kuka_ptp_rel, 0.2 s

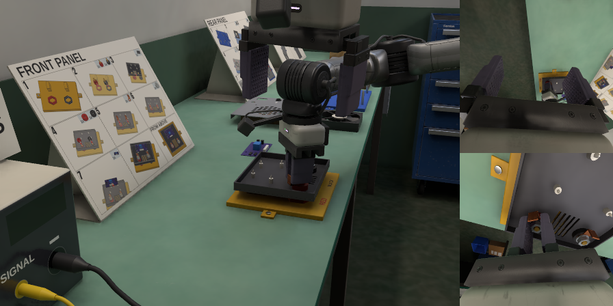R joints 69 47 -75 104 -104 93 38, 513 -235 59, 0 0 -100, 30 -95 0, 16. L joints 104 30 -87 91 103 -97 123, 547 114 294, 1 -5 -100, 87 -49 4, 94. Torso joints 240. Camera 585 619 410, 6 -94 -34, -100 -7 0

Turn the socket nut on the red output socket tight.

R: PTP_REL {A1 -0.36, A2 -0.09, A3 0.46, A4 -0.31, A5 -0.06, A6 0.30, A7 20.50}
R: GRIP(9.1)
